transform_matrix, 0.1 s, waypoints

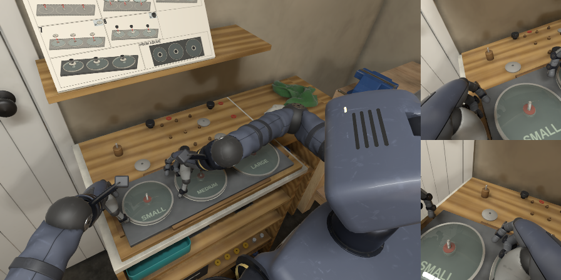R 442 115 69, 1 42 -91, 100 -2 0, 47, tips 13 3 124, 14 87 122, 6 43 72, -10 40 64, -21 39 58. L 447 264 67, -1 -41 -91, -100 3 0, 47, tips 13 -2 124, 14 -86 122, 7 -43 72, -10 -40 64, -21 -39 58. Base. Camera 11 306 671, 59 -43 -68, -54 -84 5
right matrix: 0.017 1.000 0.007 0.442 0.909 -0.018 0.416 0.115 0.416 -0.001 -0.909 0.069; gripper: 0.047; thumb: 0.013 0.003 0.124; index: 0.014 0.087 0.122; middle: 0.006 0.043 0.072; ring: -0.010 0.040 0.064; little: -0.021 0.039 0.058
left matrix: -0.032 -0.999 -0.009 0.447 -0.913 0.033 -0.406 0.264 0.406 -0.005 -0.914 0.067; gripper: 0.047; thumb: 0.013 -0.002 0.124; index: 0.014 -0.086 0.122; middle: 0.007 -0.043 0.072; ring: -0.010 -0.040 0.064; little: -0.021 -0.039 0.058
base: 0.000 0.000 0.000

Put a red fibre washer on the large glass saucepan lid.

right matrix: 0.022 1.000 0.009 0.460 0.907 -0.023 0.420 0.086 0.421 -0.001 -0.907 0.077; gripper: 0.030; thumb: 0.016 0.016 0.108; index: 0.016 0.076 0.108; middle: 0.006 0.043 0.074; ring: -0.010 0.041 0.066; little: -0.021 0.039 0.059
left matrix: -0.099 -0.995 -0.028 0.473 -0.946 0.103 -0.307 0.242 0.309 -0.004 -0.951 0.070; gripper: 0.031; thumb: 0.016 -0.015 0.107; index: 0.016 -0.076 0.108; middle: 0.007 -0.043 0.075; ring: -0.010 -0.041 0.066; little: -0.021 -0.039 0.060
